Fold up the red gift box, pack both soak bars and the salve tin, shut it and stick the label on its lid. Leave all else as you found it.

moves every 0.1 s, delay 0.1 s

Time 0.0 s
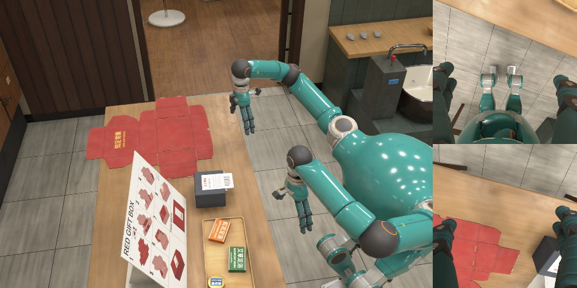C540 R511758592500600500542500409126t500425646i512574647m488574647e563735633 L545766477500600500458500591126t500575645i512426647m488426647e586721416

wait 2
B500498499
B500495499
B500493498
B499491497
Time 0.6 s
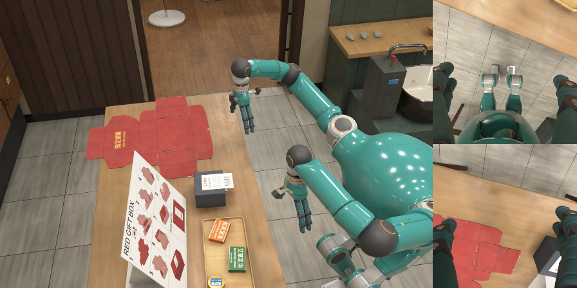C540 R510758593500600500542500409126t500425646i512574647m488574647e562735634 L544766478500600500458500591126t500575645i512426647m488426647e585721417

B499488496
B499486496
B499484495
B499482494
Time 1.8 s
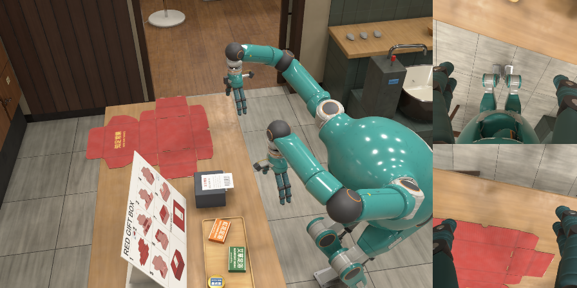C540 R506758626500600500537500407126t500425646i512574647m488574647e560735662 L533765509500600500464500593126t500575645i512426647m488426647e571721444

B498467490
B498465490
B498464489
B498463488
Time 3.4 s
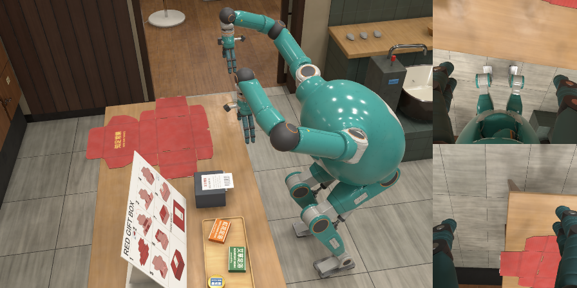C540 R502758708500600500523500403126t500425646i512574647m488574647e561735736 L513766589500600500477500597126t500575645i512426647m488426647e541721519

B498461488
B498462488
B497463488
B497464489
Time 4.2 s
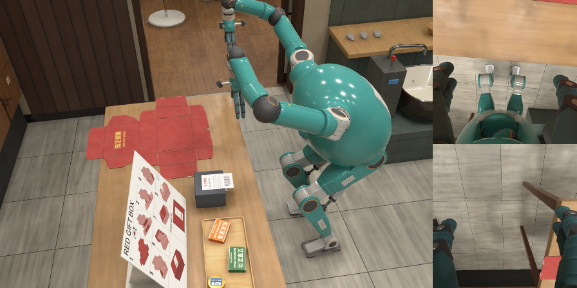C540 R505758748500600500516500401126t500425646i512574647m488574647e565735772 L507766628500600500484500599126t500575645i512426647m488426647e530721556

B499471490
B499472491
B499474492
B498476493
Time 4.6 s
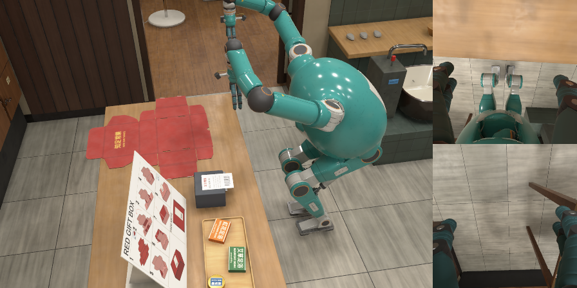C540 R506758763500600500514500401126t500425646i512574647m488574647e568735786 L505766643500600500487500599126t500575645i512426647m488426647e526721572

B498478493
B499479494
B499481494
B499484495
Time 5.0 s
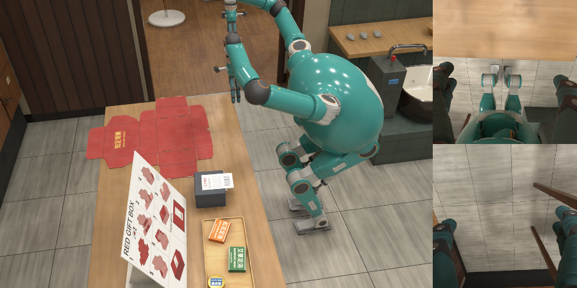C540 R508758775500600500512500401126t500425646i512574647m488574647e570735797 L504765655500600500489500599126t500575645i512426647m488426647e524721583

B499486496
B500488497
B500490497
B500493497
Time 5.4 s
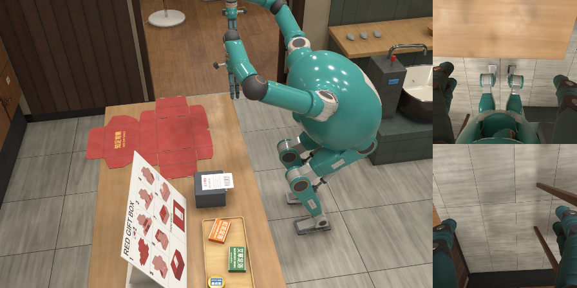C540 R509758782500600500511500401126t500425646i512574647m488574647e571735804 L504765662500600500490501599126t500575645i512426647m488426647e523721591

B499495498
hold
hold
hold
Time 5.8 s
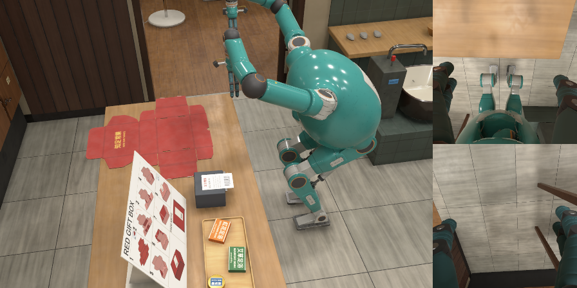C540 R510758784500600500510500401126t500425646i512574647m488574647e572735806 L504765665500600499490501600126t500575645i512426647m488426647e522721594

hold
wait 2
R500501499499499500500
R499501498498499501500
R499501497497499501500
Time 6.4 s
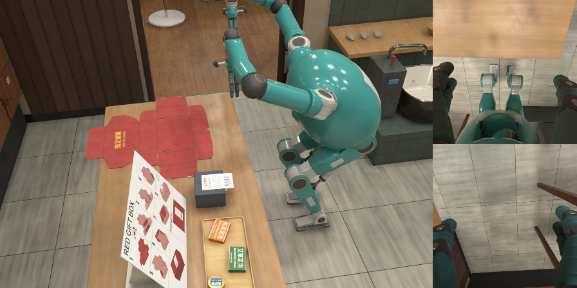C540 R509758784500600499511499401126t500425646i512574647m488574647e572735806 L504766664500600500490500600126t500575645i512426647m488426647e522721594

R499501496497499501500
R499502496497499501500
R499502495496498501500e500503501
R499502494495498502500e501506502
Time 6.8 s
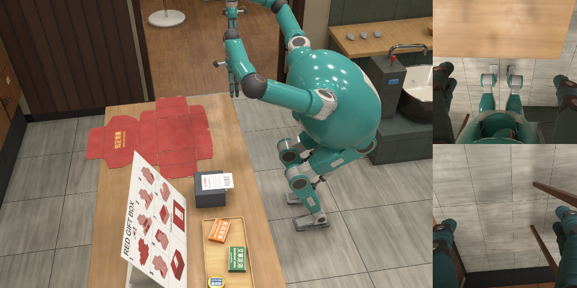C540 R509759782498600495512495401126t500425646i512574647m488574647e573735806 L504766664500600500490500600126t500575645i512426647m488426647e522721594

R498502493495498502500e502505502
R498503493494497502500e502502501
R498503492493497502500e503505502
R497503491493498503500e503505502
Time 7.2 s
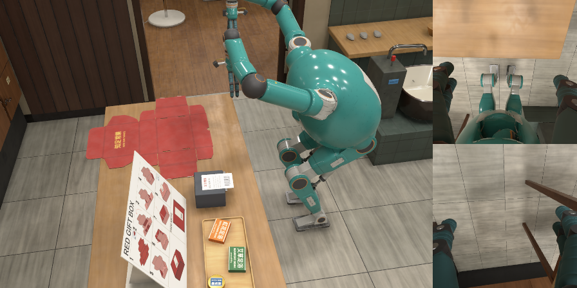C540 R508760779497599487516488402126t500425646i512574647m488574647e574737807 L504766664500600500490500600126t500575645i512426647m488426647e522721594

R497502490492497503500e503505502
R497502490491497503500e503505502
R496502489491497503500e503506502
R496502488490497503500e503507502
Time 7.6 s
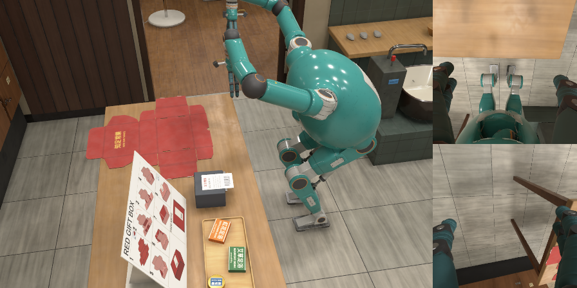C540 R507761775493597475521477405126t500425646i512574647m488574647e575739808 L504765664500600500490500600126t500575645i512426647m488426647e522721594

R496501486489497504500e502507502
R496500486488497504500e503510503
R496500486488497505500e502510503
R494500485488497505500e503511503
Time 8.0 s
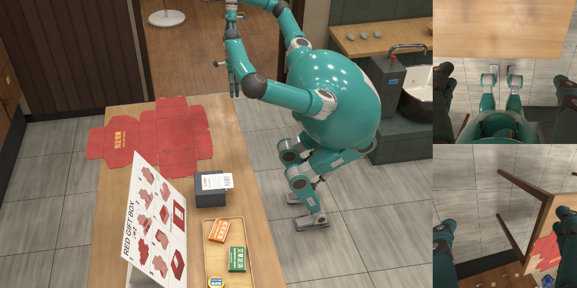C540 R506761768491591459527463411126t500425646i512574647m488574647e576742809 L504765664500600500490500600126t500575645i512426647m488426647e522721594

R494499484487497505500e500509502
R494497484486497505500e501509502
R493496484485497505500e499511502
R493495483484498505500e498512502
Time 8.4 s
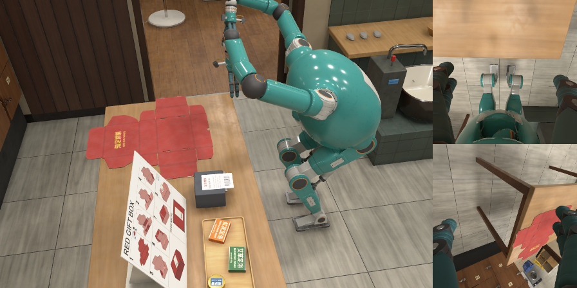C540 R503761761487580442534448421126t500425646i512574647m488574647e576747810 L504766664500600500490500600126t500575645i512426647m488426647e522721594

R492493483484498505500e497513502
R491492482483498505500e496515502
R490490482483499505500e497516502
R490489483482499505500e495514501
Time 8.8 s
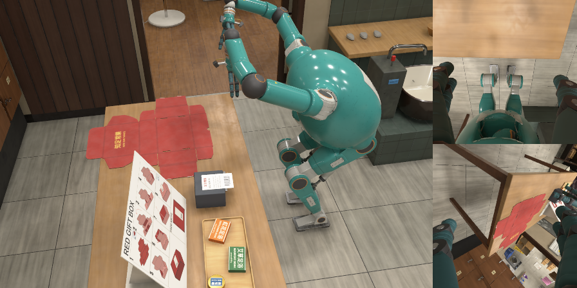C540 R500757753485563424540433437126t500425646i512574647m488574647e575752811 L504765664500600500490500600126t500575645i512426647m488426647e522721594

R489488484482499505500e495514501
R488487484482499505500e494517501
R488485483481499505500e490516500
R487485484481500503500e491516500
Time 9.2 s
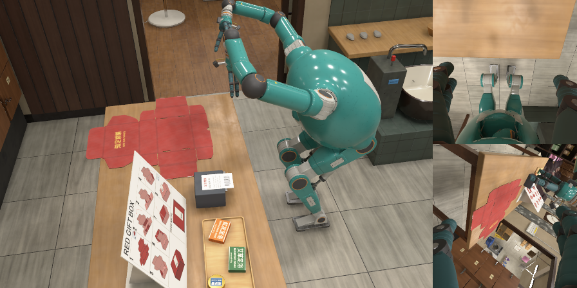C540 R496751745483540410545422457126t500425646i512574647m488574647e573759811 L504765664500600500490500600126t500575645i512426647m488426647e522721594

R485484485481501503500e489516499 Le500500500
R485483486481500503500e487517497
R484483486481500502500e485515497
R482483486481501500500e483515496
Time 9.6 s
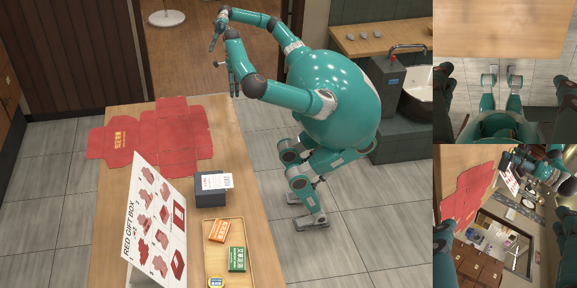C540 R490743738483512402549415481126t500425646i512574647m488574647e567765810 L504766664500600500490500600126t500575645i512426647m488426647e522721594

R481483486481501499500e482515495
R480483486482501499500
R479485485483502498500
R478486484484502496500
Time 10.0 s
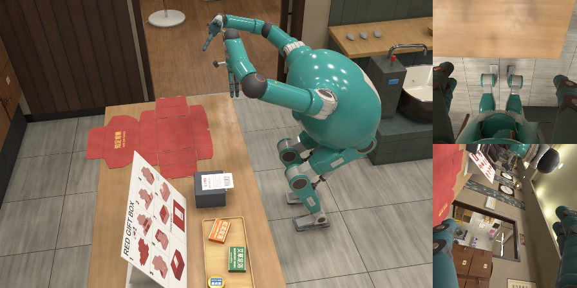C540 R482735732483484403547412506126t500425646i512574647m488574647e560771808 L504765664500600500490500600126t500575645i512426647m488426647e522721594

R477486483484501495500e477505492
R476487481485501494500e476503491
R475489479487501493500e476503490
R476491477489501493500e476502489
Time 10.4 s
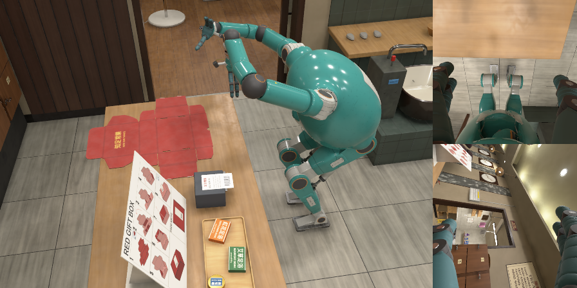C540 R472728724479464409540412526126t500425646i512574647m488574647e550774804 L504766664500600499490501600126t500575645i512426647m488426647e522721594

R476493475491501492500e477499489
R476494472492501490500e476495488
R477496470494501490500e476494487
R478498468496501489500e476492486
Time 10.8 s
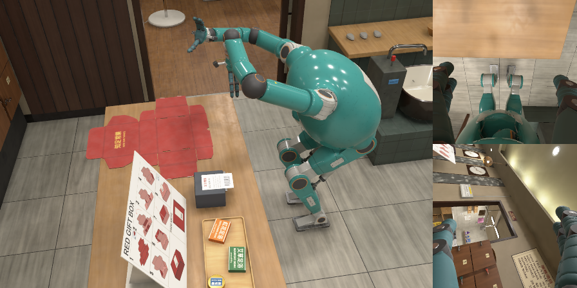C540 R462724713473454415529412538126t500425646i512574647m488574647e539773799 L504766664500600499490501600126t500575645i512426647m488426647e522721594

R479500466497501489500e477488486
R481502464499501489500e480486487
R483505463502501488500e480485486
R485507463504501488500e482483486
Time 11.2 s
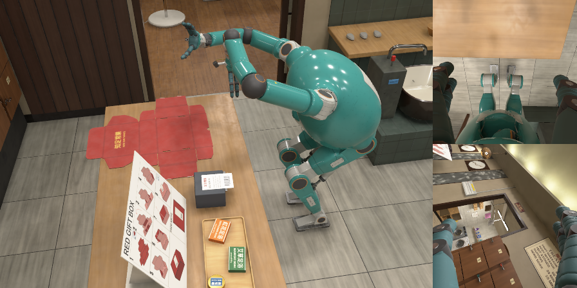C540 R453724698465455417515410542126t500425646i512574647m488574647e530769792 L504765664500600499490501600126t500575645i512426647m488426647e522721594

R486509463505502488500e483480486
R487510465506503488500e484476485
R486514469509505487500e487477487
R485516476511508484500
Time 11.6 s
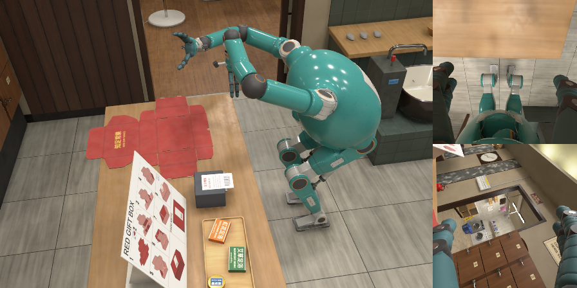C540 R447728682456469416499406535126t500425646i512574647m488574647e522761785 L504766664500600499490501600126t500575645i512426647m488426647e522721594

R484521486513511481500e494474490
R486521497513513479500e497474493
R491526505514513479500
R495526512514513479500
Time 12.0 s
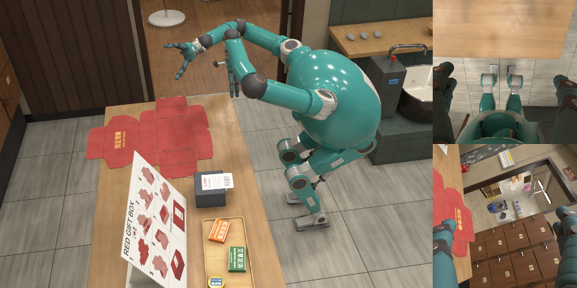C540 R440736675440497420478404519126t500425646i512574647m488574647e519751781 L504765664500600500490500600126t500575645i512426647m488426647e522721594

R501527517514513479500
R507526519514512479500
R512525520514510480500
R516523520514509480500
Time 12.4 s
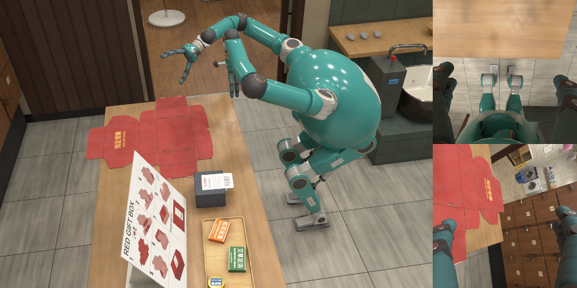C540 R439749681431533435452412506126t500425646i512574647m488574647e520743780 L504766664500600500490500600126t500575645i512426647m488426647e522721594

R519521520514508480500
R521517518514507481500
R521513515513505482500
R519507509512504483500e492494488
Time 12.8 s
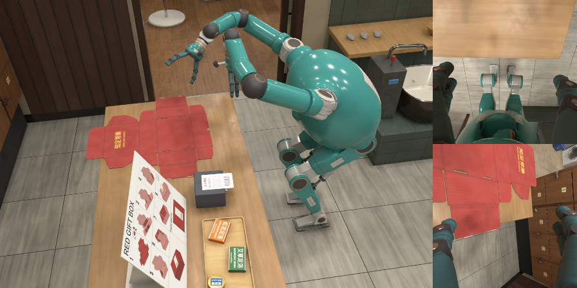C540 R447759690438564454430429496126t500425646i512574647m488574647e521738779 L504766664500600500490500600126t500575645i512426647m488426647e522721594

R514499499510503484500e484497479
R505491485506501487500e479497471
R496487474502500490500e477499466
R491487469499500493500e477503464
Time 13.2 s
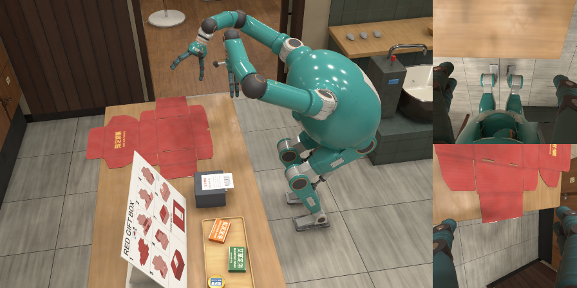C540 R453760690453582466416447489126t500425646i512574647m488574647e516736771 L504766664500600500490500600126t500575645i512426647m488426647e522721594

R489489468497500494500e480504465
R489493468495500495500e482505466
R490495468494499495500e485508469
R492498469495499495500e487510470
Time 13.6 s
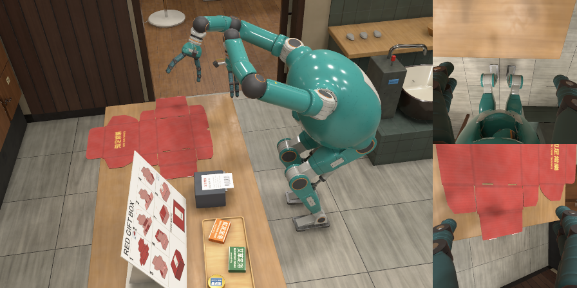C540 R450755676462585463411456490126t500425646i512574647m488574647e507738755 L504765664500600500490500600126t500575645i512426647m488426647e522721594

R494499470495500494500e489508470
R496502471495500494500e491507472
R498504473496499493500e492510472
R499506475496499493500e493509473
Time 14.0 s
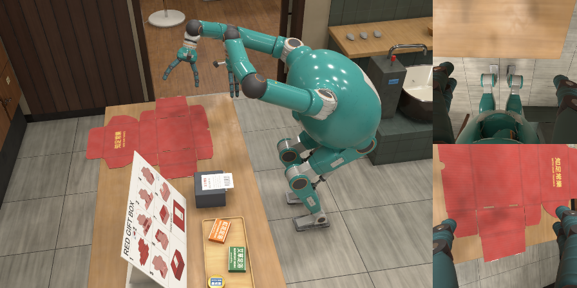C540 R448755663471585456407464492126t500425646i512574647m488574647e503741742 L504766664500600500490501600126t500575645i512426647m488426647e522721594

R500506476496500493500e495508475
R501508478497500493500e497508478
R502508479497499494500e497507479
R503509480497499494500e498508481
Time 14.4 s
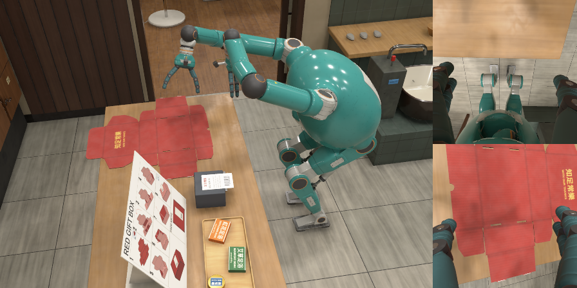C540 R448757653481586452404475493126t500425646i512574647m488574647e501745731 L504766664500600500490500600126t500575645i512426647m488426647e522721594

R504509482498499494500e499508482
R504509484498499494500e498505482
R503508486498499494500e500505485
R503507487499500495500e501506486
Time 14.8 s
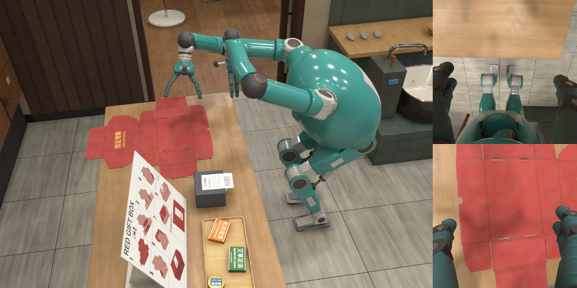C540 R450762644491585449401485492126t500425646i512574647m488574647e500748721 L504766664500600500490501600126t500575645i512426647m488426647e522721594

R504507489499500496500
R504507490499499496500
R503505492499499496500
R503505494500500497500
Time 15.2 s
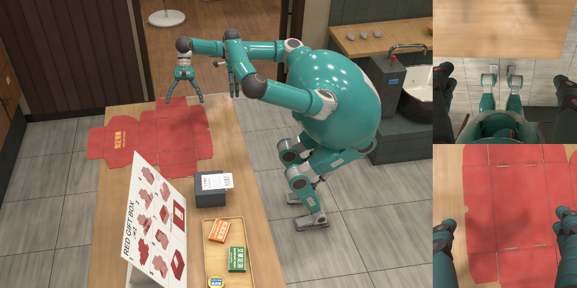C540 R452764640497585447401491491126t500425646i512574647m488574647e501750718 L504766664500600500490500600126t500575645i512426647m488426647e522721594

R502504496500500498500
R501502497
R501501498
hold
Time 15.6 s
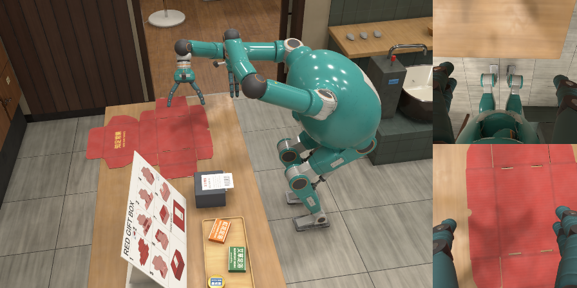C540 R453766638500585447401494491126t500425646i512574647m488574647e501750715 L504766664500600500490500600126t500575645i512426647m488426647e522721594

hold
hold
R497503500t500502501i500498501m500498501 L494501480508502504500t500497501i500502501m500502501
R494506500t500510503i500493502m500493502 L487502460516505508500t500488504i500509503m500509503
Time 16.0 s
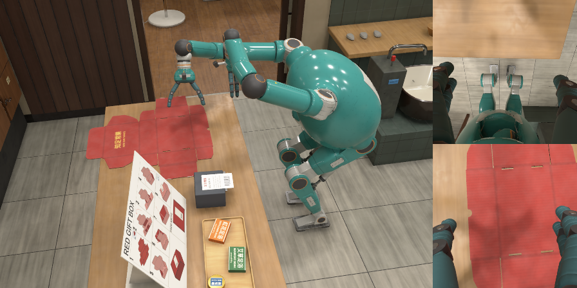C540 R453766638500585447401494491126t500425646i512574647m488574647e501750715 L504766664500600501491499600126t500575645i512426647m488426647e522721594

R493508498t500504501i500498501m500498501 L483502449520506510500t500495500i500505500m500505500
R494508499t500513504i500490503m500490503 L483503449520506510500e534526426
R494508500t500498498i500500499m500500499 L484503450520506510500t500501497i500500498m500500498e543526431
R494508500t500499497i500499498m500499498 L484503449520506510500t500499499i500502499m500502499e549527439
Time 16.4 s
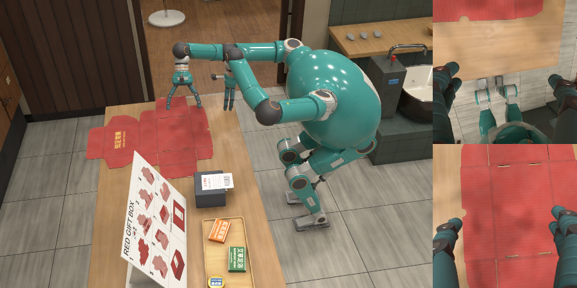C540 R450769637500585447401494491116t500435649i512567649m488567649e501751714 L497767643486594529502470596119t500569646i512432647m488432647e533730564

R494508499 L483504449520506509500t500497500i500504500m500504500e553525448
R494508499t500502499i500499499m500499499 L483504449520506509500t500496500i500504500m500504500e554519459
R493507499t500504500i500496500m500496500 L482503450520506510500t500496500i500504500m500504500e552512469
R494507500t500507502i500495501m500495501 L483504450520506510500t500493500i500508500m500508500
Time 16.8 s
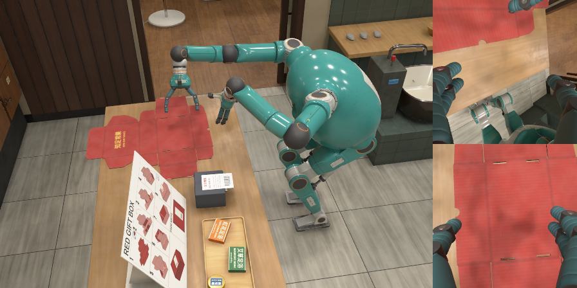C540 R447773637500585447401494491117t500433646i512567647m488567647e501751712 L491768622477579557516445582112t500565646i512436647m488436647e556741542

R494507500t500519503i500485503m500485503 L483504450520506510500t500495501i500503500m500503500
R493508500t500502499i500497499m500497499 L482504450520506511500t500487502i500510501m500510501
R493507499t500498498i500499498m500499498 L482504450520507511500t500497500i500504500m500504500
R494507499t500494498i500501498m500501498 L482504450520507511500t500493499i500507500m500507500
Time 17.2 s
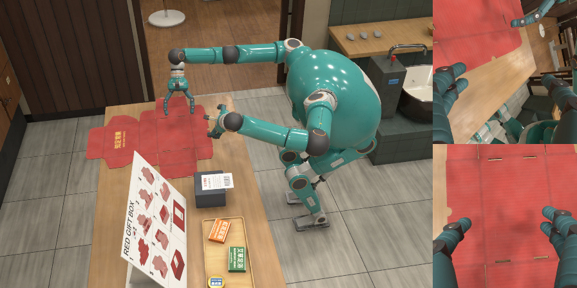C540 R444776637500585447401494491097t500443647i512558648m488558648e502751709 L484769600472554579532428561095t500556647i512444647m488444647e572744536

R494507499t500500499i500499499m500499499 L482504451520506511500t500495498i500503499m500503499
R493508500499500500500t500505501i500495501m500495501 L482505452520506510500t500493499i500503499m500503499
R493507500t500519501i500484501m500484501 L485504459518505509500i500504500m500504500
R494507499t500505500i500496500m500496500 L488503468514504507500t500501500i500505500m500505500
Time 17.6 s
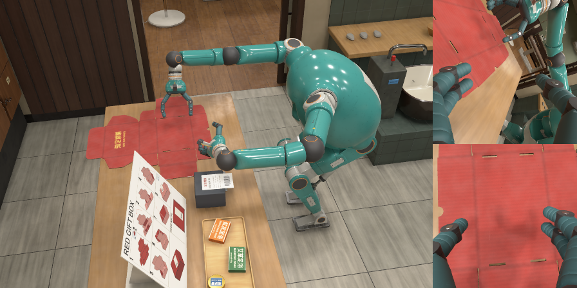C540 R442779636500584446401494491097t500443646i512556647m488556647e503751705 L477771579473525593549420535083t500549645i512449646m488449646e568750535

R497504499t500515499i500489500m500489500 L494501482508502504500t500500501
Rt500492499i500506499m500506499 Lt500499500
L500500501500500501500t500494500i500506500m500506500
Lt500484499i500513500m500513500
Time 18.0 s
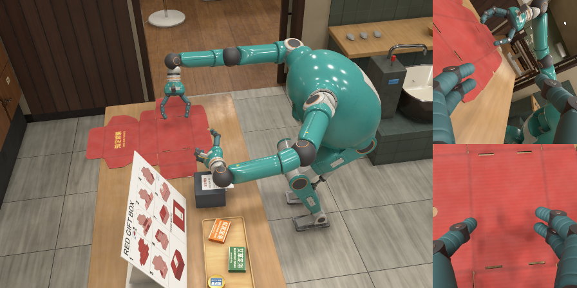C540 R440781636500584446401494491082t500450646i512549647m488549647e504750702 L475771573474514596554420526078t500549646i512453647m488453647e562756537

Lt500498500i500503500m500503500
L500500500t500504500i500496500m500496500
Ri500501500m500501500
hold
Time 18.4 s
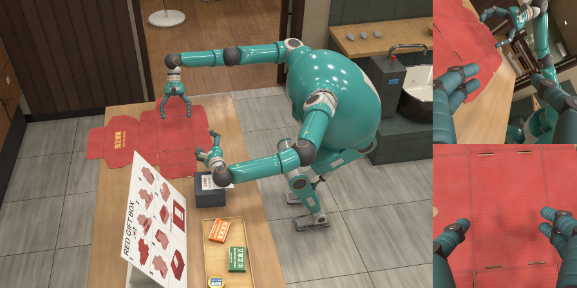C540 R440781636500584446401494491094t500444646i512554646m488554646e504750702 L475771573474514596554420526071t500545646i512457647m488457647e562756537

R500504500
R500518500
R499530500
R499532500500500499500
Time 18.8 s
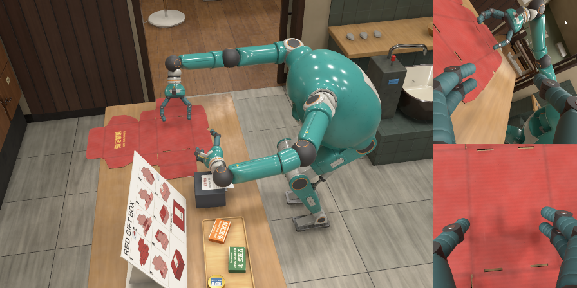C540 R441786636500585447401494491094t500444646i512555647m488555647e503753704 L475771573474514596554420526076t500547646i512454647m488454647e562756537

R500526499
R501521499500499500500
R500516500
hold
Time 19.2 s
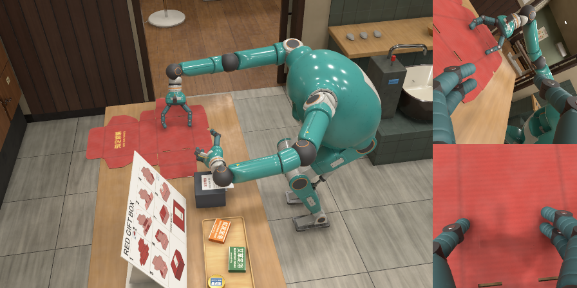C540 R440794636500584446401494491094t500444645i512555647m488556646e502760706 L476771573474514596554420526076t500547646i512454647m488454647e562756537

R499516501
Rt500499500
hold
R499514501m500498501
R499509501
R499506501m500497502
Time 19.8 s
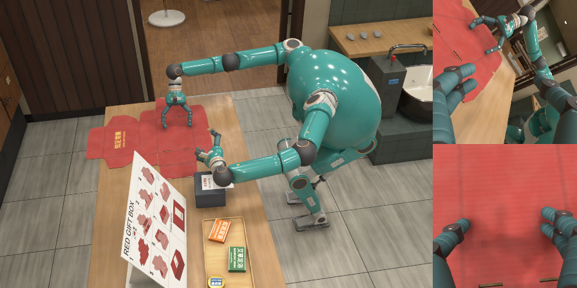C540 R441794636500584446401494491094t500445645i512555647m488556646e502760706 L476771573474514596554420526076t500547646i512454647m488454647e562756537

R499505501t500498501
hold
hold
Rt500499500
R502506502 L499501501
